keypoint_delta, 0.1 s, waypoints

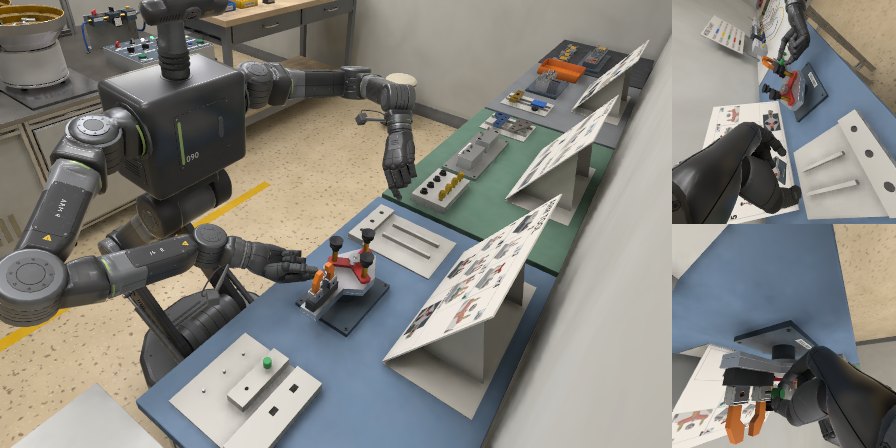R 1 658 646, 95 -24 -21, 31 85 43, 3, tips 15 34 125, 16 59 126, 6 45 63, -10 43 56, -22 41 51. L 210 608 903, 39 91 -15, 36 0 93, 29, tips 15 -16 125, 15 -77 125, 7 -43 74, -10 -40 66, -22 -39 59. Base. Camera 1613, 5 63 78, 100 -7 0

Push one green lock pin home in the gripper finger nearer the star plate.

R512500491502504502500497498t502519494i504482493m500500500r500500500l501499501 L501500499501500505497501497t500500500i500500499m500499500r500501500l500500500 B500500500
